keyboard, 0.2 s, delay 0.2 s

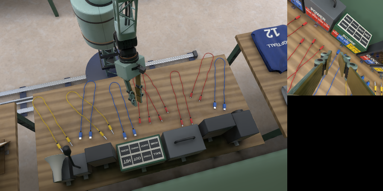R -12 1075 423, 14 85 -50, -73 -26 -64, 25. Base. Camera 1302, 2 92 38, 100 -2 0

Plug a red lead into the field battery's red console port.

> d40 f25 s6 e4 l5
